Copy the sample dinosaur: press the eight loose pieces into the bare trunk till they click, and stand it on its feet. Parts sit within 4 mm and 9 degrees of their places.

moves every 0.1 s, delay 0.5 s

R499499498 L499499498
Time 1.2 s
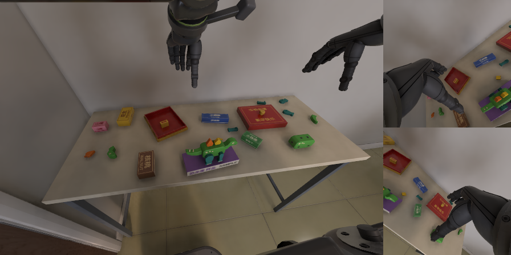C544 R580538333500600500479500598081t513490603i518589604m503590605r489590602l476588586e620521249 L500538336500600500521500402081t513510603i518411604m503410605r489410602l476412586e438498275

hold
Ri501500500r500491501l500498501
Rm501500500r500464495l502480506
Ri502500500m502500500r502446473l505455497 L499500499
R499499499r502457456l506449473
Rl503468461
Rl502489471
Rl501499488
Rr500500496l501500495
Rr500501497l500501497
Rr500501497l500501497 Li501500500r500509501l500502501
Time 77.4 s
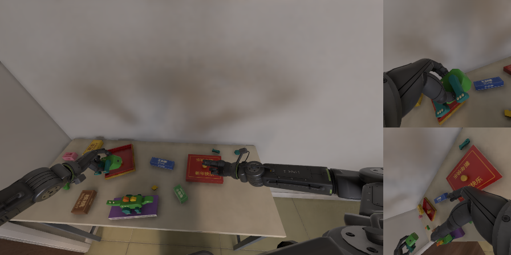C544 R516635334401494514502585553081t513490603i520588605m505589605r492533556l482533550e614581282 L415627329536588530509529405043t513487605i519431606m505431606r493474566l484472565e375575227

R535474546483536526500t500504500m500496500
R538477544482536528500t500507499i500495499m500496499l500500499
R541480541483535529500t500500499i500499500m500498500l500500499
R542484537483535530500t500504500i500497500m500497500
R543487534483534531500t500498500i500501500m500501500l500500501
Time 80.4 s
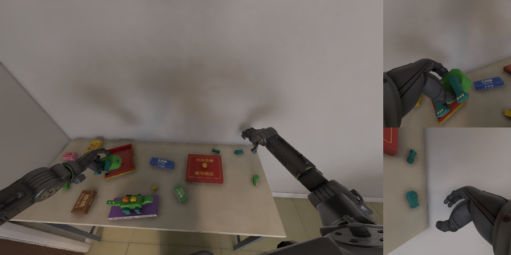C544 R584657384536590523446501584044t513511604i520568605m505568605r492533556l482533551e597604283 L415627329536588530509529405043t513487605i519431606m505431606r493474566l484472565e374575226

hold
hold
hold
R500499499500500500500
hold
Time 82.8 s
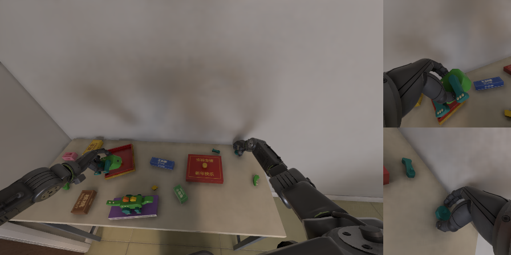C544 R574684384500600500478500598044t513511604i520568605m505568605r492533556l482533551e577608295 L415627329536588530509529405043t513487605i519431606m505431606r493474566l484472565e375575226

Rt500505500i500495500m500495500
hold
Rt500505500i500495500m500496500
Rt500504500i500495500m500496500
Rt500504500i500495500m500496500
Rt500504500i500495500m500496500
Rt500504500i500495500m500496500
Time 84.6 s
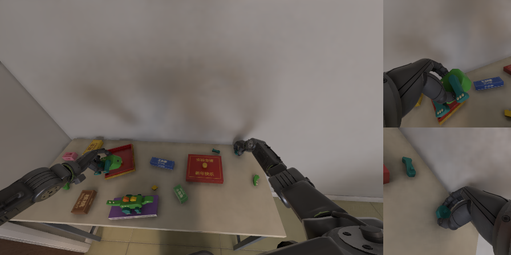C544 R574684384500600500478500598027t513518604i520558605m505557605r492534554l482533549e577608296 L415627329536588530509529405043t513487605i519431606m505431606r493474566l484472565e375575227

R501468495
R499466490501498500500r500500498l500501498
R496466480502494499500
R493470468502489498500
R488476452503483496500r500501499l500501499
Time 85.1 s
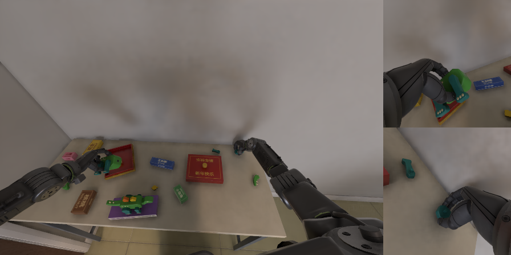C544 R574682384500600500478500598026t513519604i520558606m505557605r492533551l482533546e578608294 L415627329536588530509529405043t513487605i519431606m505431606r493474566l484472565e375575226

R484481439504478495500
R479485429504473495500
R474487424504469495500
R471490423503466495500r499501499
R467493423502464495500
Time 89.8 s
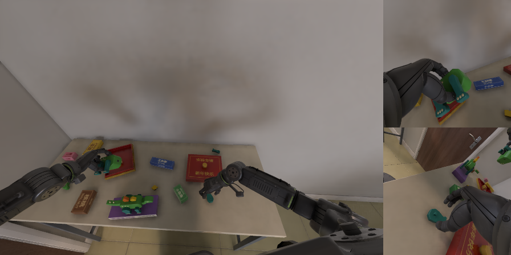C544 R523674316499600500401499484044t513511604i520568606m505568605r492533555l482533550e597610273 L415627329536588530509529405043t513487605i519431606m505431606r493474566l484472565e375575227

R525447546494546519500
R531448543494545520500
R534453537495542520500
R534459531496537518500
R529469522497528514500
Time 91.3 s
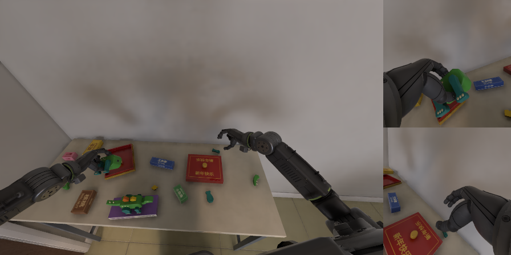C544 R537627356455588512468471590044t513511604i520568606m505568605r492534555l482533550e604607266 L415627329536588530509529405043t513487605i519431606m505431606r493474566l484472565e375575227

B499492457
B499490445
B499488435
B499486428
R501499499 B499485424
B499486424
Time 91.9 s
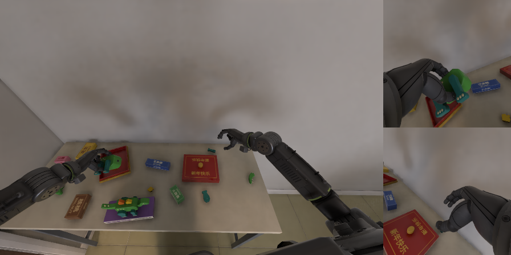C544 R538627356455588512468471590044t513511604i520568606m505568605r492534555l482533550e603607268 L415627329536588530509529405043t513487605i519431606m505431606r493474566l484472565e375575225

B499487428
B499487434
B499489443
B499492455
B499494470
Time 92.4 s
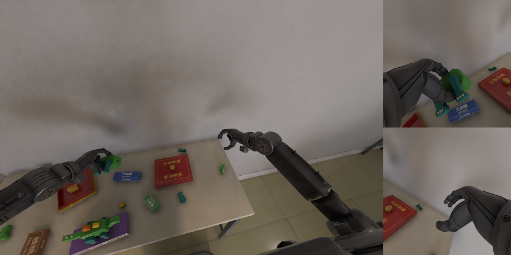C544 R538627356455588512468471590044t513511604i520568606m505568605r492534555l482533550e604607266 L415627329536588530509529405043t513487605i519431606m505431606r493474566l484472565e375575226

B500497485
hold
hold
hold
hold
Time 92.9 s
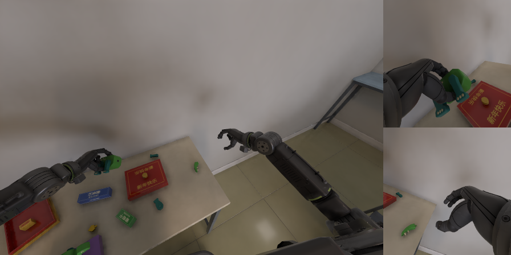C544 R537627356454588512468471590044t513511604i520568606m505568605r492534555l482533550e602607267 L415626329536588530509529405043t513487605i519431606m505431606r493474566l484472565e373575225

hold
L506504498499503502500
L510510496498506504500
L519521494496512507500
L529530491494518510500
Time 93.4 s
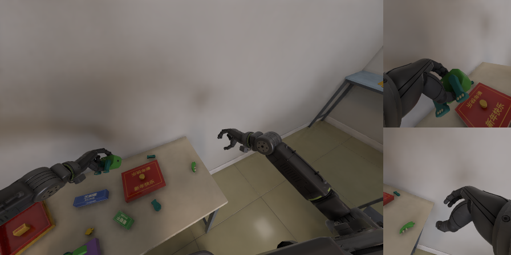C544 R538627356455588512468471590044t513511604i520568606m505568605r492534555l482533550e604607266 L415627329536588530509529405043t513487605i519431606m505431606r493474566l484472565e375575227

L540538488492525513500
L548542485492531515500
L551542482492536516500
L552540479493540516500r499500499
L550536476495542515500r499500498
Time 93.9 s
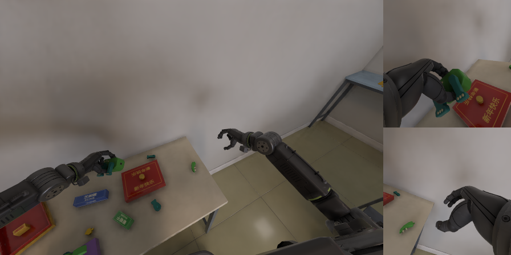C544 R537627356455588512468471590044t513511604i520568606m505568605r492534555l482533550e604607267 L418631328534591525500526404043t513487605i519431606m505431606r493474566l484472565e375576228

L548532475496544513500r499500497
L545528474498545511500l502500501
L541525473499546510500r500501499
L536522472500547508500r500501501
L532518472500547507500
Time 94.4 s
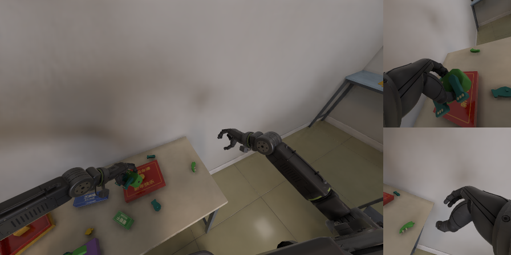C544 R537627356455588512468471590044t513511604i520568606m505568605r492534555l482533550e604607266 L435646322522597504459513410043t513487605i519431606m505431606r493474566l484472565e378581240

L528515472501547505500e519509527
L524513473502547504500e519508525
L518511474502548502500e518507523
L513509475502548500500e518507520
L508507477502548499500e517506519
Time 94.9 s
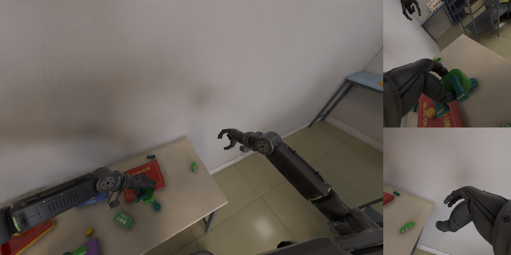C544 R537627356455588512468471590044t513511604i520568606m505568605r492534555l482533550e603607266 L453660311503600493410499456043t513487605i519431606m505431606r492474564l484473566e385586252

L504505479502547497500e516505517
L501503482501543496500e514504515
L498502485501538496500e512502513
L497501489500529496500
L497500493500521497500
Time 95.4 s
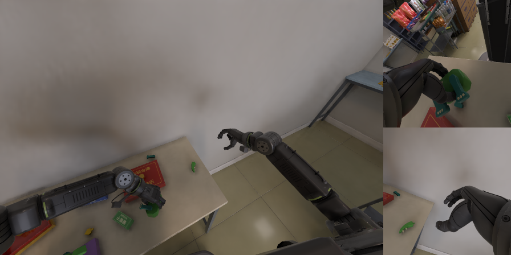C544 R537627356455588512468471590044t513511604i520568606m505568605r492534555l482533550e603607266 L460665301495600496401495514043t513487605i519431606m505431606r492475565l484473566e392590262

L498499495500512499500
L498499497
hold
hold
L500499499500500500500
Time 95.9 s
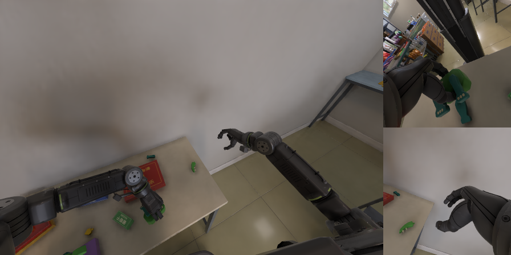C544 R537627356455588512468471590044t513511604i520568606m505568605r492534555l482533550e603607266 L461666295499600500427499568043t513487605i519431606m505431606r492475565l484473566e397591267

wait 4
L499501500
L497502502501500499500
L495506505501499499500
L494508508501499498500
L493511509501499498500
L494512508
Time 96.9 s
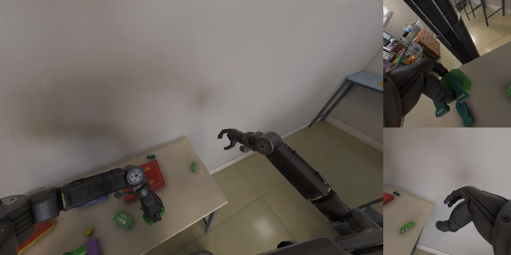C544 R537627356455588512468471590044t513511604i520568606m505568605r492534555l482533550e603607266 L461666294500600500432500573043t513487605i519431606m505431606r492475565l484473566e398591268

L495512506501499499500
L497512503
L498510501501499500500
L499509500
L500506500
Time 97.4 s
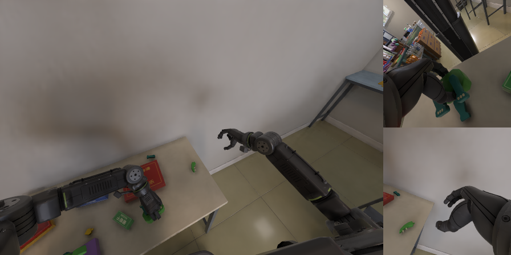C544 R537627356455588512468471590044t513511604i520568606m505568605r492534555l482533550e603607266 L459669296501600501431501573043t513487605i519431606m505431606r492475565l484473566e399593268

L500504499
hold
hold
L500502499499500502500
L500504500497500504500r501500501
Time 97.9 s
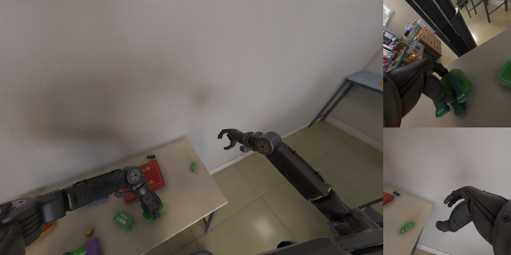C544 R537627356455588512468471590044t513511604i520568606m505568605r492534555l482533550e603607266 L458674298502600501431501572043t513487605i519431606m505431606r492475565l484473566e400595268

L501507500493500507500r501499502
L501509501491500509500r501499503e521501519
L501511501491500510500r500498505e522499521
L500511500492500509500r499498507e521499519
L499512500494500506500r498497510e516501513
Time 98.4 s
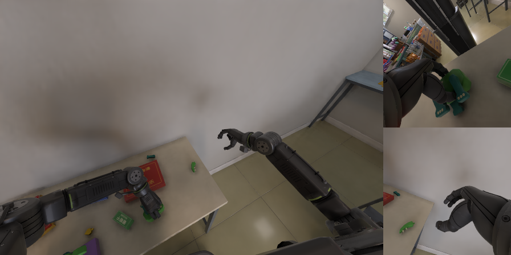C544 R537627356455588512468471590044t513511604i520568606m505568605r492534555l482533550e603607266 L458675298502600502430500572043t513487605i519431605m505431606r492475564l484473566e401595268

hold
hold
Lr500498506
Lr499497509
Lr499496511
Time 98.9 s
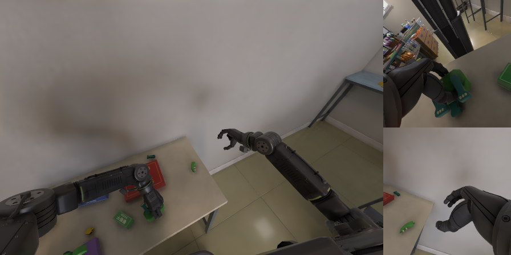C544 R537627356455588513468471590044t513511604i520568606m505568605r492534555l482533550e603608268 L458676300492599493431499572043t513488605i519432605m505432605r494475561l484473566e406594275

L497510499r499495512
L497507499
L498500499e502494506
L498491499498500502500e498488507
L499480498499500501500e493482506
L500468497r500499503e488481501
L503461494501498499500e484483497
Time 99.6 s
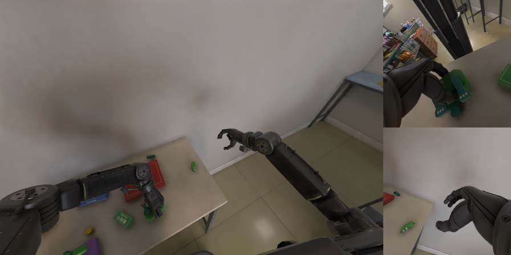C544 R537627357455588513468471590044t513511604i520568606m505568605r492534555l482533550e603608268 L458675300491599492431500572043t514488605i519432605m505432605r493476561l484473566e407593277

L508458491501494499500r500503495
L515459488502488498500r500503494
L522462485502480498500r499503494
L526464484502471497500r499501498
L528466484502464496500
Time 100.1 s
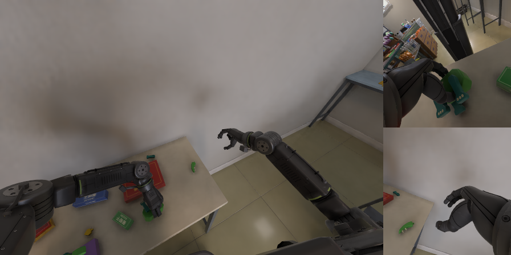C544 R537627356455588512468471590044t513511604i520568606m505568605r492534555l482533550e603607266 L458670298490599491431500572043t513488605i519432605m505432605r492473568l484473567e405589276

L524467488501458494500e475489476
L518468494500455493500
L509469501499454492500
L500471508498454492500
L490474514497454491500
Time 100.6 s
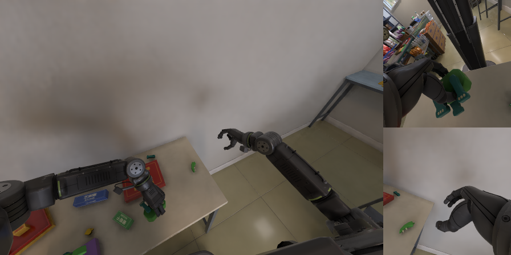C544 R537627356455588512468471590044t513511604i520568606m505568605r492534555l482533550e603607266 L465655295493600493418499558043t513488605i519432605m505432605r492476562l484473566e396583272

L481476519497454491500
L472478523497454490500
L464481526497454490500
L456483528497454489500
L448484531498455489500
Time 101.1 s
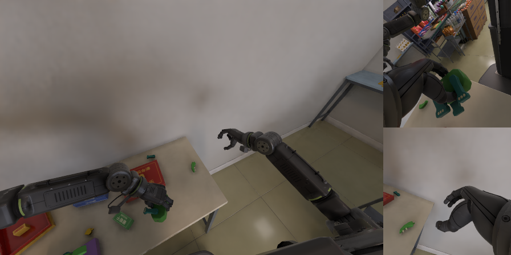C544 R537627356455588512468471590044t513511604i520568606m505568605r492534555l482533550e603607266 L472642293505600493400506501043t513488605i519432605m505432605r492476562l483473566e386578262

L441486532499455488500
L435487533500456488500
L431488533501458488500
L429489534502460489500
L430491532503463490500
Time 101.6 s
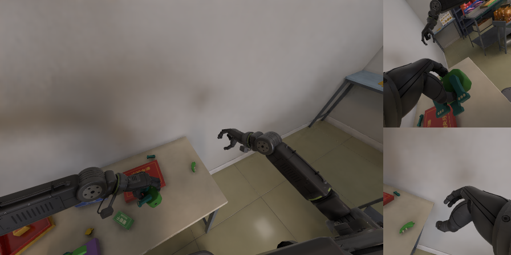C544 R537627356455588512468471590044t513511604i520568606m505568605r492534555l482533550e603607266 L463635302521598496417515446043t513488605i519432605m505432605r492476562l483473566e378574246

L436492529503467491500
L447494524503474493500
L460495518503481495500
L474497512502488498500
hold
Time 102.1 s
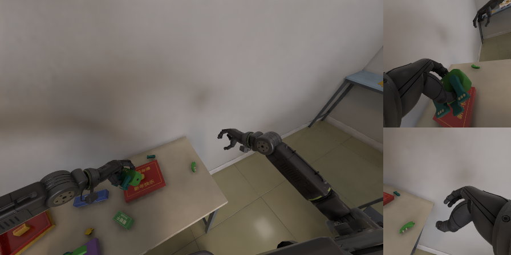C544 R537627356455588512468471590044t513511604i520568606m505568605r492534555l482533550e604607267 L437629317536592514471525408043t513488605i519432605m505432605r492476562l483473566e374571231

L494499502501497500500
L499499500
hold
hold
hold
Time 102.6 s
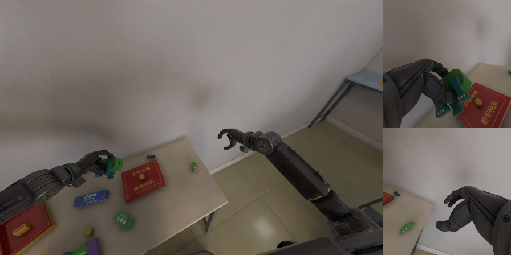C544 R537627356455588512468471590044t513511604i520568606m505568605r492534555l482533550e604607266 L417626327537588529507529405043t513488605i519432605m505432605r492476562l483473566e374571227

hold
hold
B499502505
B496507518
B493513536
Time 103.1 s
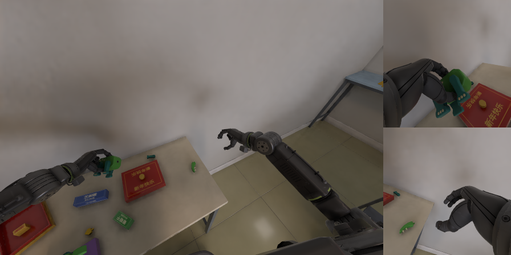C544 R537627356455588512468471590044t513511604i520568606m505568605r492534555l482533550e604607266 L415626328537588531509530405043t513488605i519432605m505432605r492476562l483473566e374572226

B489519552
B487522561
B487523562
B489520554
B491515540
B495508522
B500505514
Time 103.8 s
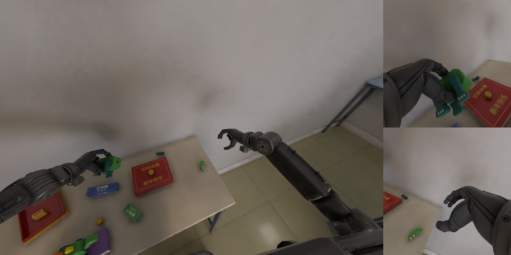C544 R537627355454588512468471590044t513511604i520568606m505568605r492534555l482533550e602607265 L415626328536588531509530405043t513488605i519432605m505432605r492476562l483473566e372572225

B504508521
B507515539
B509521554
B510524562
B510524561
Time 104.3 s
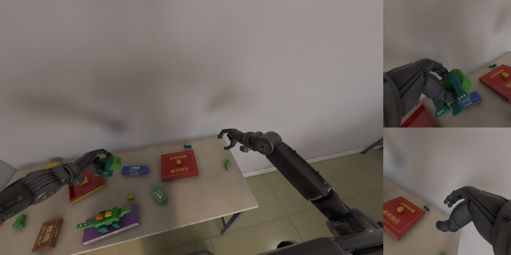C544 R538626356455588513468471590044t513511604i520568606m505568605r492534555l482533550e605607268 L416626329537587531509530405043t513488605i519432605m505432605r492476562l483473566e376572228

L501498497500500500500 B508520553
B506514539
B503507520
hold
hold
